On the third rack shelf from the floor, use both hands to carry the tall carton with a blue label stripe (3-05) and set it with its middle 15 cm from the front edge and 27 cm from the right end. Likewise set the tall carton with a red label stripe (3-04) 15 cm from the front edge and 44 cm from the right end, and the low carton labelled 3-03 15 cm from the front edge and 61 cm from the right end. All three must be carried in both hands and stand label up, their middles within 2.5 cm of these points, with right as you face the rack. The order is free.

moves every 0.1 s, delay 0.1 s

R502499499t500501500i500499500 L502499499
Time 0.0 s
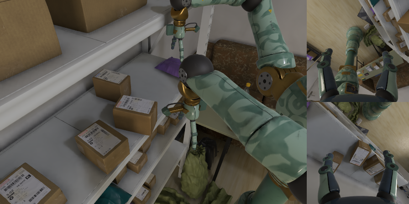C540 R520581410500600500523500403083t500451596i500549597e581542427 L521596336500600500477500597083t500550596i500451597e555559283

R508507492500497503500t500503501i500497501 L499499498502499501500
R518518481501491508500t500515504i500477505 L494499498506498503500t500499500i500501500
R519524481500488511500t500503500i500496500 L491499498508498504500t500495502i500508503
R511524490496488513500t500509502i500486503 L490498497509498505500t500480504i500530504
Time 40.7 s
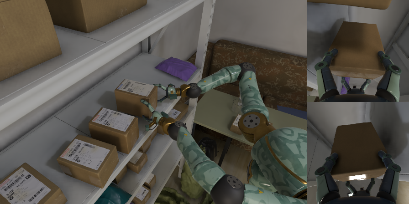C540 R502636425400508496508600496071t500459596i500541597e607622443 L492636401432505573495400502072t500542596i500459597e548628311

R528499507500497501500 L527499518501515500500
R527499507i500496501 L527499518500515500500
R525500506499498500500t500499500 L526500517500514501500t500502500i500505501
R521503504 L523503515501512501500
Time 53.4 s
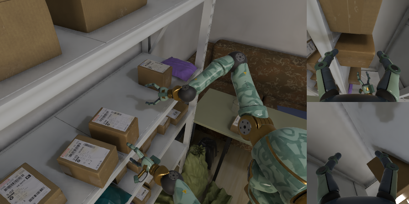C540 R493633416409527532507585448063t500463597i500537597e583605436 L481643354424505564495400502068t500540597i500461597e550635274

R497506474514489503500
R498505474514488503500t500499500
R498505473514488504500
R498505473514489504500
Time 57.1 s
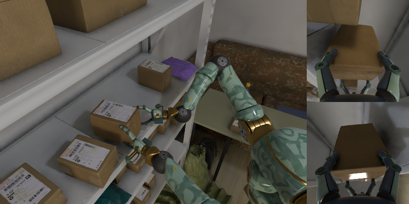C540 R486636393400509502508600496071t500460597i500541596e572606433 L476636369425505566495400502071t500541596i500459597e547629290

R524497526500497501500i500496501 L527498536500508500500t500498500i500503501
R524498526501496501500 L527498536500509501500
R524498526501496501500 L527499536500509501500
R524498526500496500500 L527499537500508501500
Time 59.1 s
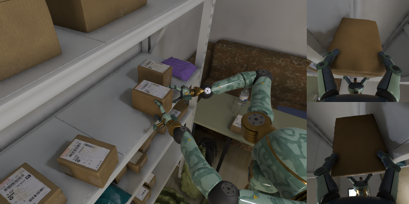C540 R516644432401507493507600496069t500458596i500538597e621629441 L503644408447505584496400503069t500542596i500462597e547637312

R504499505t500501501i500502500 L499499494t500499501i500497500
R509495507t500498500i500504500 L497497487t500502500i500495499
R520483497501496501500t500497500i500505500 L498496474501500500500t500503500
R528476483501492501500t500500499i500501500 L499498461t500499500i500499500
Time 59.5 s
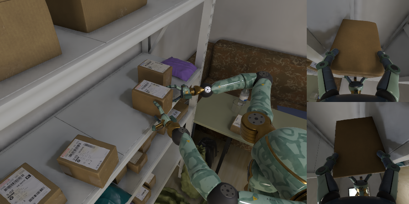C540 R518643434401507491508600496070t500459597i500540597e626632439 L501644405448505585496400503071t500541597i500460597e546637307

R523489472502491501500t500502500 L496499455t500493501i500509501
R510508467502491502500 L491500456t500496500i500505500
R493516465502491502500t500501500 L486500459500499500500t500486500i500520500
R482515465502491501500 L484500461499497500500t500499499i500501499
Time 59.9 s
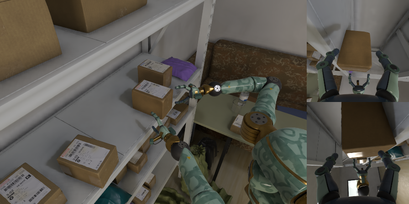C540 R525641422403505478505600500069t500460597i500540597e628636438 L498644387447504585496400502061t500537597i500464597e546638291

R484509478 L483500461499496499500i500500499
R492502493 L483500460500495499500t500503499i500497499
R496499501 L483499460500494500500t500499500
R495499504 L482499461499494500500t500494500i500511499
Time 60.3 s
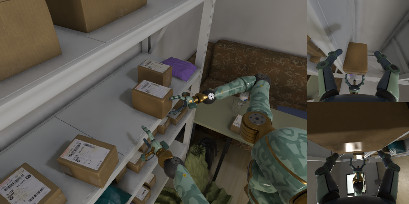C540 R519645415404506472505600501069t500460596i500540597e621634441 L490645370442505581494400502056t500535596i500468597e548637280

R491499506 L481500461499494500500t500479497i500532492
R487499508 L480501462500494500500t500492500i500511500
R484499510 L479500462500494500500t500503500i500492501
R482499511 L480500462499494499500t500510501
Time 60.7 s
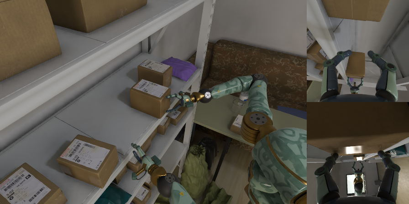C540 R514645418404505472505600501069t500460596i500540597e616636444 L481645354435506576494400503023t500521596i500487595e550638273

R481499512 L481500461499494499500
R481499512 L481500461500494500500
R482499511 L481500461500494500500
R483499511 L481500461500494500500
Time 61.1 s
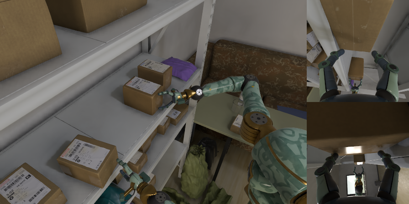C540 R505645423404505472505600501069t500460596i500540597e608639446 L471645337429507570493400503048t500530596i500471597e552638268

R485499510 L482500461500494500500
R488499508 L484500463499494500500
R494499504 L491499476
L498498492500499500500
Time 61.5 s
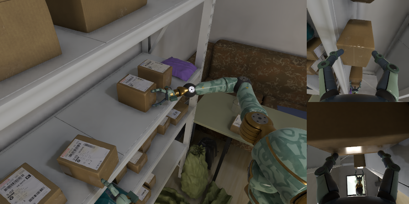C540 R499645427404505472505600501069t500460596i500540597e603642447 L463646322423508563492400503049t500530596i500470597e553639266

L502499499
hold
R502499499 L502499499
R507499496t500501500
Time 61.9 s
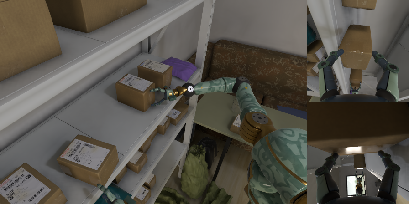C540 R499645427404505472505600501069t500460596i500540597e603642447 L463646321423508563492400503049t500530596i500470597e553639266

R510499490
R503498475
R492498461500499501500t500501500i500499499
R485500451500500501500t500506501i500490501e463470499
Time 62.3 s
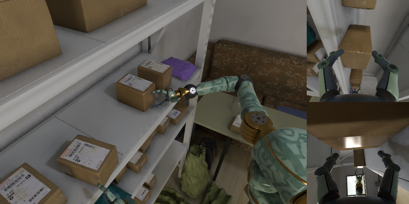C540 R500644420404505472505600501068t500461596i500540597e600633446 L463645321423508563492400503049t500530596i500470597e553639266

R483500448500503500500t500501500i500500499e456481497
R484501447499506499500t500503500i500496500e451499496
R485501447499508499500i500497499
R485501448499509499500t500502500
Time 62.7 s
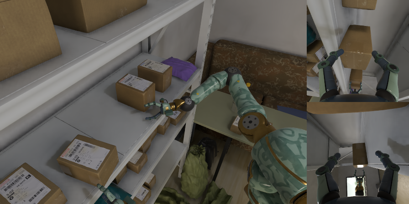C540 R492645398403505477505600500061t500464597i500536597e580632445 L463646321423508563492400503049t500530596i500470597e553639266

R484501449499510499500t500503500i500495500
R484500448500510498500t500503500
R484499446500509498500t500503500e438555448
R484499445500509499500t500503500e445537442
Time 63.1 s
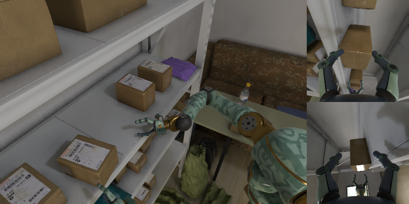C540 R484645377401507491508600498053t500467597i500531597e555659431 L463646321423508563492400503049t500530596i500470597e553639266

R485499446500509500500t500501500i500495500
R490499461500506500500t500512499i500479496
R497499483500503500500t500501500i500496500
Ri500505500
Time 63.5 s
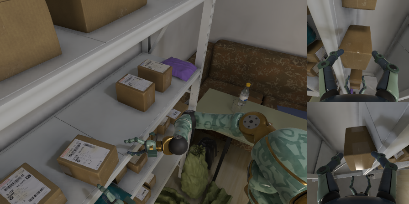C540 R477646359400508502508600497036t500474596i500520596e541666413 L463646321423508563492400503049t500530596i500470597e553638266

R502499501
hold
Ri500503500
hold
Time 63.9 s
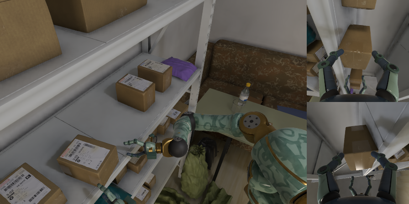C540 R478646359400508502508600497048t500470597i500529597e541666412 L463646321423508563492400503049t500530596i500470597e553639266

hold
R502500500
hold
hold
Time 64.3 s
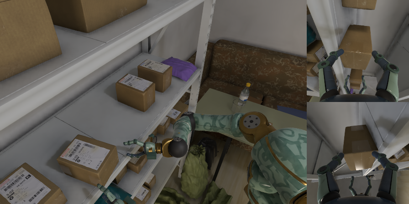C540 R478646359400508502508600497048t500470597i500529597e541666413 L463646321423508563492400503049t500530596i500470597e553639266

R491500501 L494500506
R481502502500499500500 L486502512
R477503503 L482503515500499500500
R479502502 L484502515
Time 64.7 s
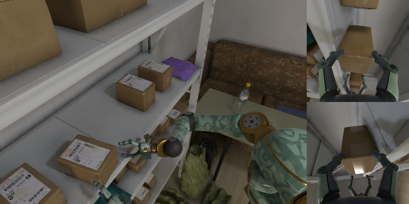C540 R471647360400508501508600497048t500470597i500529597e541666412 L457647325423508563492400503049t500530596i500470597e550640274

R487501498 L493501512
R495499494 L502500508
R499499491 L506499506
R500498491 L506497505
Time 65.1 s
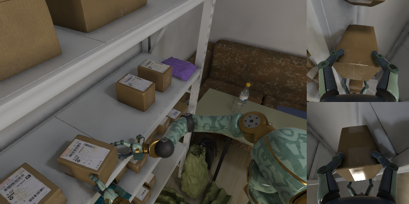C540 R466647358400508502508600497049t500470596i500529597e539666409 L455647330422508562492400503049t500530596i500470597e548641279

R500493494 L504493505
R500487495 L504487506
R501479495 L505479506
R502476495 L506475506i500502500
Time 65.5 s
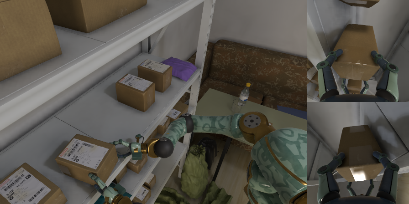C540 R466643358400509502508600497049t500472596i500531596e537663408 L455643329421508561492400503049t500528596i500468596e548637279

R503483495t500498500i500498501 L506482506t500503500i500503500
R502492495t500497500 L505492506
Ri500497501 Lt500504501i500504501
Rt500497500
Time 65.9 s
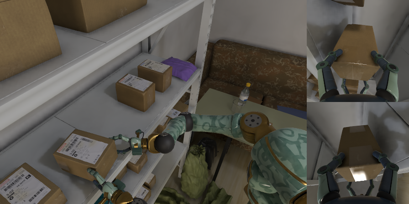C540 R466639358400509502509600497048t500471596i500531597e536661407 L455639329421508561492400503049t500528596i500469596e548634279

Rt500497500 Li500504501
Rt500497500 Lt500504500
Rt500497500
R502499497t500497500 L506498508t500501500i500503500
R503499503i500498500 L507498514i500502500
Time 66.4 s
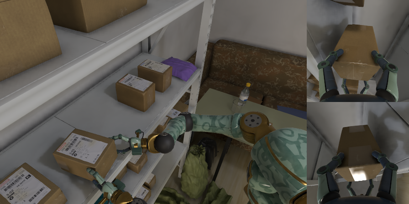C540 R466639358400509502509600497048t500470596i500530597e537661408 L455638329421508561492400503049t500530597i500470597e549633279

R505499511500500501500 L508498523500502500500
R507499520500502501500 L509499532t500500499
R508498526500502500500 L511499539
R509498532500502500500 L512498544
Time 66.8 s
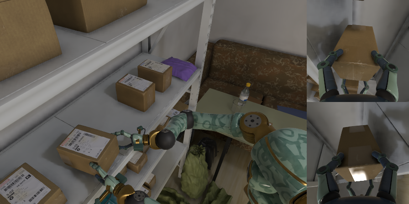C540 R468639366400508505508600497049t500470596i500530597e541661415 L456639337421509561492400503049t500529596i500469597e548632283

R510498535500503500500 L513498547
R511498536501503501500 L513499548500503500500
R510498536501503501500t500497500 L513499547
R510499536500503500500 L514499547
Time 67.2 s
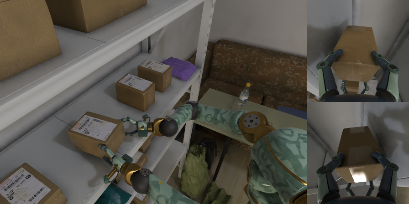C540 R472639383401508511508600497049t500470596i500530597e550657427 L460638355422509562491400503049t500528596i500469597e547630294

R510499535500503500500 L514498547
R510498535500503501500 L514498547
R510499534500502501500t500497501 L513500545501502501500
R508503527500502500500 L512504539501502503500
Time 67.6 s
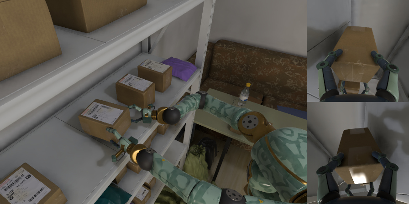C540 R476639400402508517508600496049t500470596i500530597e562650438 L463638372422509562492400504049t500528596i500468596e547630308

R506507518 L511509528501502503500
R503512506t500497500 L509514515501502502500
R501515498t500496499 L507516507
R501515495t500499499i500497500 L507515504
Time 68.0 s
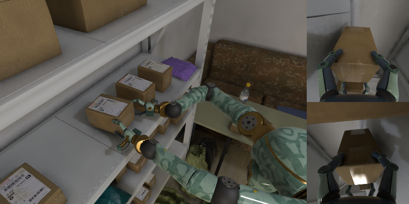C540 R477643408402509519508600496049t500470597i500530597e567647441 L464643381422506563495400502048t500528596i500469596e548637313

R502511495 L507511505
L507505505t500501501
R501501496t500502500
R501500496500499500500i500499500
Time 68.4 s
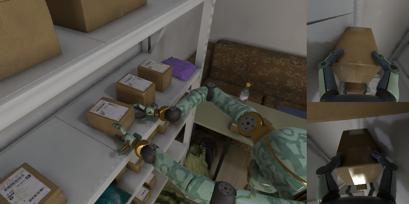C540 R478647408402509519508600496049t500469596i500529597e567647441 L464647380422505563495400502048t500530596i500471597e548640313

hold
R501499497t500501500 L506499504
R503499499t500500501i500501500 L505499501t500501500i500499500
R504499503t500499500i500503500 L503499497t500503500i500497500
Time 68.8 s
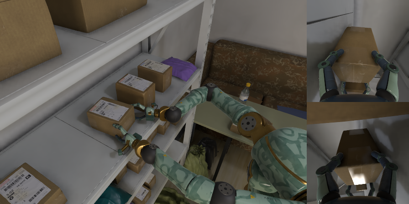C540 R478647408402508519508600496049t500469596i500529597e568647441 L465647381423505563495400502048t500529596i500471597e547640313

R506498507t500498500i500504500 L500498492t500504500i500497500
R510496507 L502496485i500497500
R517496500 L514495478
R522496495t500499500 L524495472
